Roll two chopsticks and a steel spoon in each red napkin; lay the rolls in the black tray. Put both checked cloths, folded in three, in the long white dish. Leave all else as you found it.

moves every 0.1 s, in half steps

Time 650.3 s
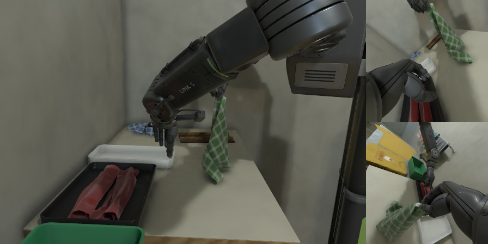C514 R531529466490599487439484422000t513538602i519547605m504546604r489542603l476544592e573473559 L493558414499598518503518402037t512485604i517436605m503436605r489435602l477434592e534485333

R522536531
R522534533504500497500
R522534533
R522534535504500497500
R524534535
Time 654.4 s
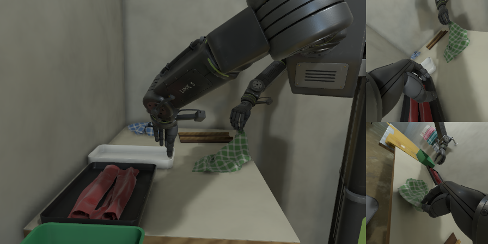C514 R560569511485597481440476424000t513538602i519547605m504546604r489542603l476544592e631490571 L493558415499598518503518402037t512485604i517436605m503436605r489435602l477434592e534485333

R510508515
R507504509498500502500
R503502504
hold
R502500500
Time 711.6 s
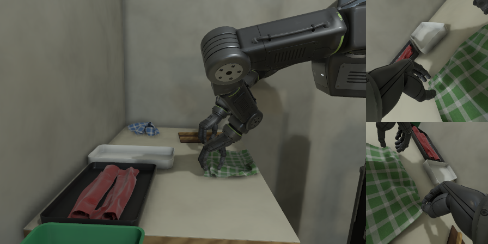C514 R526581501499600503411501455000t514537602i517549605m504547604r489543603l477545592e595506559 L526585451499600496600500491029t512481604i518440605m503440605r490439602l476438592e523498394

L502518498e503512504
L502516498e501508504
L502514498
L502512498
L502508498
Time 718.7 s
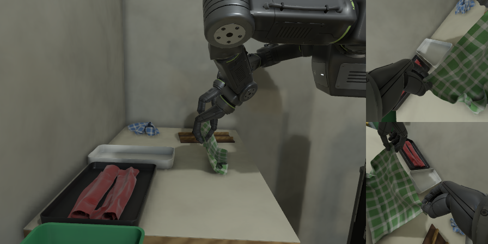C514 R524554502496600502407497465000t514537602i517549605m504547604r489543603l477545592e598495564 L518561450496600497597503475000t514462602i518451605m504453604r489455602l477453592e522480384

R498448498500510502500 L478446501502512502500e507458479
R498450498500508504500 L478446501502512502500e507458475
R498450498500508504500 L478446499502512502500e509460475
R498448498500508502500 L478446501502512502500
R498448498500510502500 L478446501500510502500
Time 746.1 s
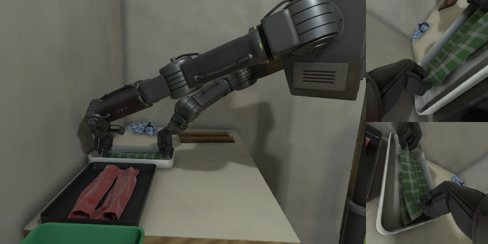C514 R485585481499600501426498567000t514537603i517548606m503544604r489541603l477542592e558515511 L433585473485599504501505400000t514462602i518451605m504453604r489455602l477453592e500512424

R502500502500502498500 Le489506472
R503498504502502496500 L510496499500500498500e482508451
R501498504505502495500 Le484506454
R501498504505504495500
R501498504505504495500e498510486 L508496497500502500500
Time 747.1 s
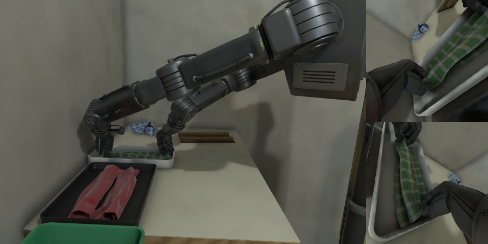C514 R485585483507600507429500570000t514537603i517548606m503544604r489541603l477542592e557516507 L433585473487599505500505400000t514462602i518451605m504453604r489455602l477453592e498513419

R501498504505504495500 L510496497498502498500
R501498506505504495500 L510496497
R501498506505504495500 L512496497
R501498506507504495500
R501498506507504495500e488490482
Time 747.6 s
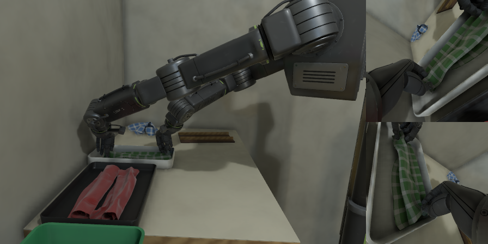C514 R484585484511599511431500573000t514537603i517548606m503544604r489541603l477542592e556516504 L434586473489599504499504400000t514462602i518451605m504453604r489455602l477453592e498513419

R503498506505504495500 L510498497500500498500e502500498
R501498504505504495500e488484484 L513498496500502498500e505500509
R501498504503504494500 Le509498521
L512496499
R503498504502502498500
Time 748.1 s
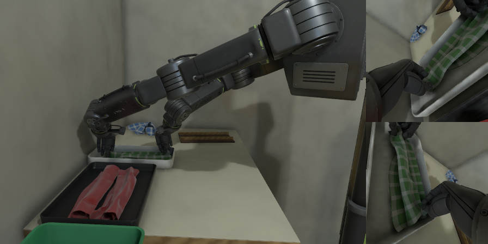C514 R484585485515598513433501574000t514537603i517548606m503544604r489541603l477542592e554513501 L435586472490599504498504400000t514462602i518451605m504453604r489455602l477453592e499513420

hold
hold
hold
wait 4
L508498497500500500500
L510498497
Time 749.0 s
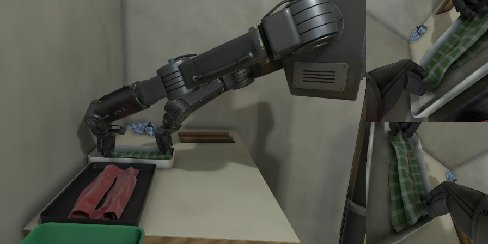C514 R484585485515598513433500575000t514537603i517548606m503544604r489541603l477542592e553513501 L435586472490599504498504400000t514462602i518451605m504453604r489455602l477453592e499513420

hold
hold
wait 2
Re495494495 L506496499
hold
Re492494499 L504496499e492506483
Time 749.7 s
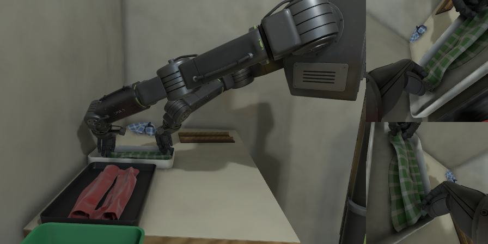C514 R484585485515598514433500575000t514537603i517548606m503544604r489541603l477542592e553513501 L435586472490599504498504400000t514462602i518451605m504453604r489455602l477453592e499513420

Re492496501 Le483510460
Re492496503 Le480512449
Re492496503 Le481512455
Re492496503 Le486512466
Re492496503 L508494499e489512474
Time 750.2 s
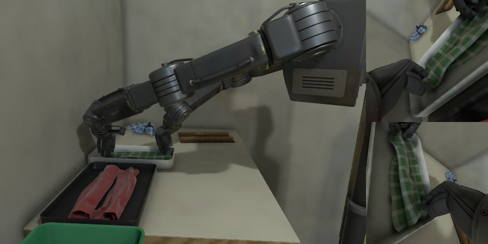C514 R484585485515598514433500575000t514537603i517548606m503544604r489541603l477542592e552512502 L435586472490599504498504400000t514462602i518451605m504453604r489455602l477453592e495515411

Re492496503 Le489512478
Re492498503 Le490512483
Re492498503 Le492512485
Re492498501 Le491512489
Re494500501 Le493512491
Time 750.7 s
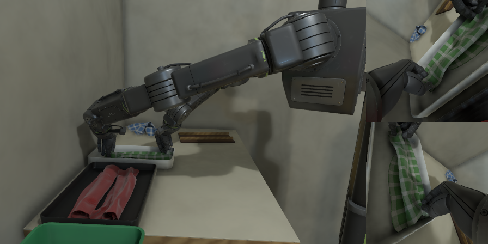C514 R484585485515598514433500574000t514537603i517548606m503544604r489541603l477542592e550511504 L435586472490599504498504400000t514462602i518451605m504453604r489455602l477453592e493518405

Re494500501 L504498499e495510495
R504498500500500498500 Le496510498
hold
Re496502498 Le500506502
hold
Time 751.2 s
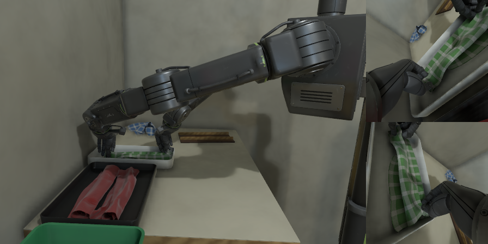C514 R484585485516598514433500574000t514537603i517548606m503544604r489541603l477542592e549510504 L435586472490599504498504400000t514462602i518451605m504453604r489455602l477453592e491519403

hold
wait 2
L506500501498500500500
L506502501496500500500
L504504500494500499500
hold
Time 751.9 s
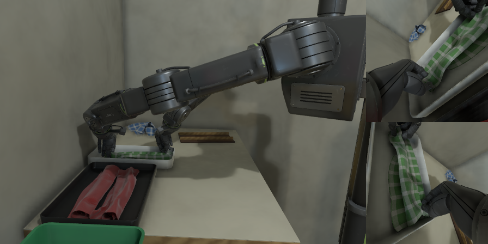C514 R484585485516598514433501574000t514537603i517548606m503544604r489541603l477542592e549510504 L435587472490600502498502400000t514462602i518451605m504453604r489455602l477453592e491519404

hold
hold
hold
hold
L504500500
hold
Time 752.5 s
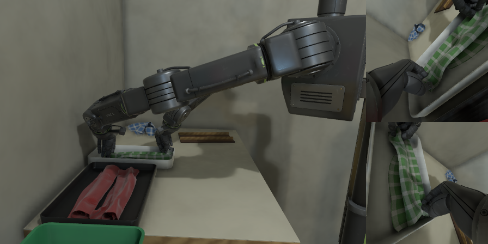C514 R484585485516598514433501574000t514537603i517548606m503544604r489541603l477542592e549510504 L435587472490600501498501400000t514462602i518451605m504453604r489455602l477453592e492519405

hold
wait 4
L506498501t500493497i500507498m500501500r500499500l500498500
L505498505t499503501i500501500m499497501r500495500l500495500
L505496507t499512502i500496500m499494501r500492500l501494500
L505496507t499512503i500497500m499495501r500494500l500494500
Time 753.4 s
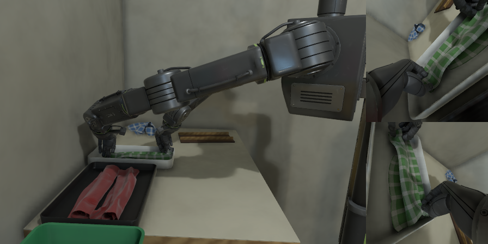C514 R484585485516598514433501574000t514537603i517548606m503544604r489541603l477542592e549510504 L435587473491600501498501400006t513468603i518449605m503449605r489449602l477448592e492519406

L505496507t499516502i500493500m500493500r500492500l500493500
L505498507t500507501i500497500m500497500r500497500l500496500
L505496507t500507500i500494500m500494500r500494500l500493500
L505496507t500501500i500498500m500498500r500498500l500497500
L505496507t500505500i500494500m500494500r500494500l500494500
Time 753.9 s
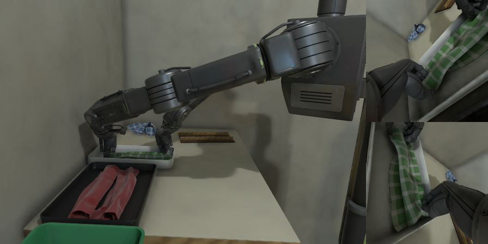C514 R484585485516598514433501574000t514537603i517548606m503544604r489541603l477542592e549510504 L435587475491600501498501400024t513479604i518443605m503442605r489442602l477441592e492519408

L505496507t500502500i500498500m500498500r500497500l500497500
L505496507t500506500i500494500m500494500r500494500l500494500
L505496507t500502500i500498500m500498500r500498500l500498500
L505498507t500506500i500494500m500494500r500495500l500495500
L505498507t500502500i500498500m500498500r500498500l500498500
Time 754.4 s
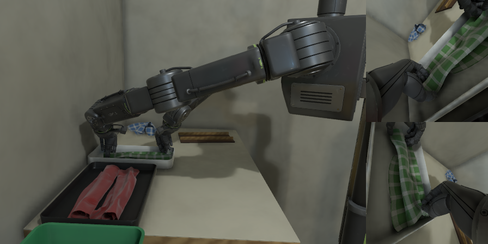C514 R484585485516598514433501574000t514537603i517548606m503544604r489541603l477542592e549510504 L435587476491600501498501400037t512485604i518436605m503436605r489436602l477434592e493520410

L505498505t500506500i500494500m500494500r500494500l500495500
L505496505l500496500
hold
hold
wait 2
Lt500496500i500502500r500505500l500504500
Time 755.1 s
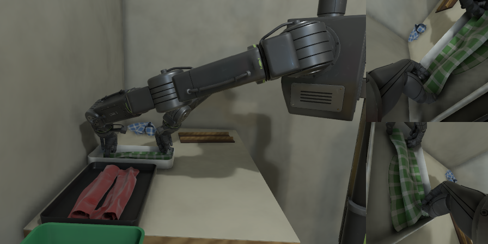C514 R484585485516598514433501574000t514537603i517548606m503544604r489541603l477542592e549510504 L435587477490600501498501400046t512490604i518431605m503431605r489431602l477430592e493520412

L506498497t501488499i499506500m500503500r500506500l500505500
L507498495t502480496i499510499m500505499
L505498493t502479495i500511499m500507499r500504500l500504500
L505496493t501483495i500510498m500507499r500504500l500505500
L505496493t499508503i500499501m500500501r500502500l500501500
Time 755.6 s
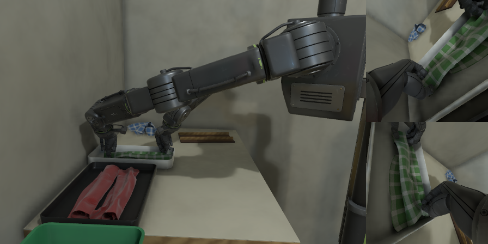C514 R484585485516598514433501574000t514537603i517548606m503544604r489541603l477542592e549510504 L435587476490600501498501400014t514467600i517444604m503438604r489438602l476437592e493520411

L505496493i500498501m500503501r500503500l500503500
Lt499507503i500499501m500500501r500505500l500505500
L505496495t500492498i500505499m500503499
L507496495t502481494i500510498m500504499r500504500
L507498493t502482494i500509498m500505499l501502500
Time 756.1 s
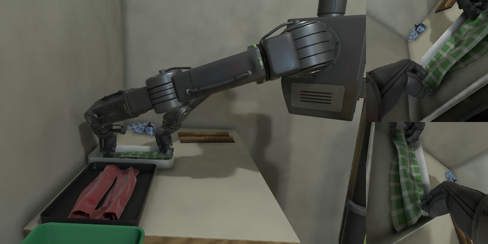C514 R484585485516598514433501574000t514537603i517548606m503544604r489541603l477542592e549510504 L435587475490600501498501400013t513469602i517446604m503441604r489444602l476442592e493520409

L505498493t501488496i500507498r500502500l501502500
L505498493i500505499m500504499r500503500l500503500
L505496493t500494498i500506499r500503500l500503500
Lt500494498m500503500r500503500l500503500
L505496495t500493497i499507498r500503500l500503500
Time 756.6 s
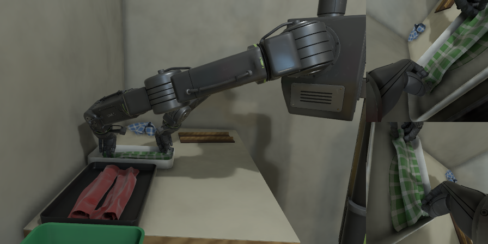C514 R484585485516598514433501574000t514537603i517548606m503544604r489541603l477542592e549510504 L435587474490600501498501400001t514461600i518450604m503446603r489448602l477446592e492520407

L505498495t501492497i499508498m500503500
L505498495r500502500l500502500
Ll500502500
Lt501491496i500509497m501502500r500502500l500502500
Lt501490496i500510497l500502500
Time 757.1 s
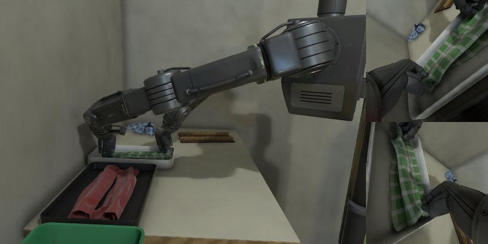C514 R484585485516598514433501574000t514537603i517548606m503544604r489541603l477542592e549510504 L435587473490600501498501400000t514461601i517450605m503449604r489451602l477450592e492520406

Lm500502500r500502500
hold
Lt501489495i499511496m500503499l500501500
Lr500501500
Ll500501500
Lr500501500
R502498498500500502500 L504496499500498502500
R502494496 L504492499
R503490494498498504500 L504488499502498502500
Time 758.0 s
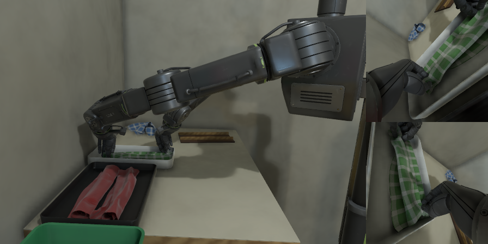C514 R484585485515598514433500574000t514537603i517548606m503544604r489541603l477542592e549510504 L435587473490599501499501400000t513461601i517450605m504450604r489454602l476452592e492519405

R503484490 L504484500502496502500
R503480488497496506500 L504480502504494502500
R504474484495496505500 L502476502504494502500
R504470482495494507500 L500472500503492504500
R502466480495494507500e501476510 L500468502503492504500
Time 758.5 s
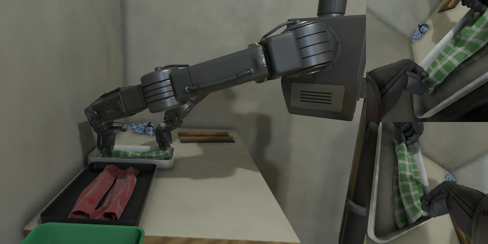C514 R484581482512599512431500573000t514537603i517548606m503544604r489541603l477542592e549508506 L435583473488599503503503400000t513461601i517450605m504450604r489454602l476452592e491517401

R502462480495494507500e495472505 L502466502503490506500
R502460480495494507500 L501462504505490507500
R502458484495494507500 L502460502505490507500
R501456488495494507500 L501458504505490507500
R503456490495494507500 L503458506505490507500e494470485
